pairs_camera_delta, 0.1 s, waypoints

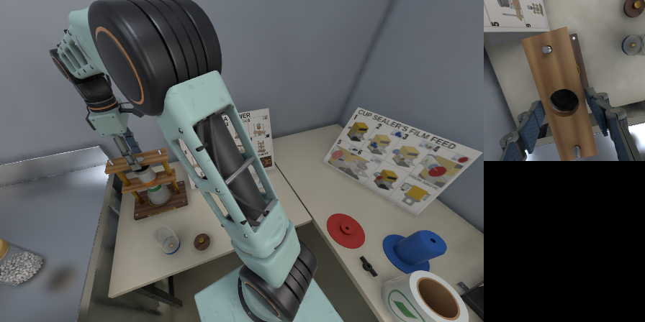R -352 -14 577, -1 70 72, 34 68 -65, 63. Base. Camera 670, 0 -70 -71

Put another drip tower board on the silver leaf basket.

position x=+0 y=+0 z=+0 rotation rx=+0.1 ry=+0.0 rz=+0.0 grip=+15 | base forward=+0 left=-1 turn_left=+0.0
